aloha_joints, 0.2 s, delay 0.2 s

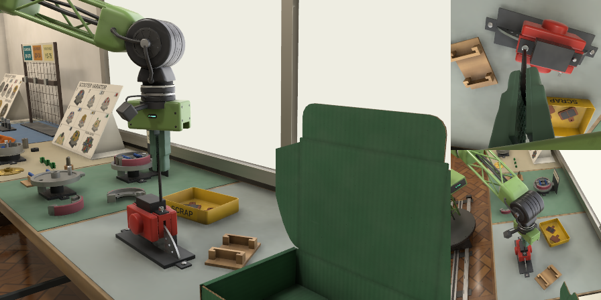R joints 5 46 64 -1 70 -81, 1032 -86 163, -1 -1 -100, -97 23 0, 4. Torso joints 538. Base. Camera 1285 -922 395, -15 97 -21, 99 15 -2
[0.085, 0.807, 1.121, -0.015, 1.220, -1.421, 0.04, 0.538, 0.000, 0.000, 0.000]

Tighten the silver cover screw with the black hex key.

[0.087, 0.815, 1.104, -0.010, 1.236, -0.940, 0.00, 0.538, 0.000, 0.000, 0.000]
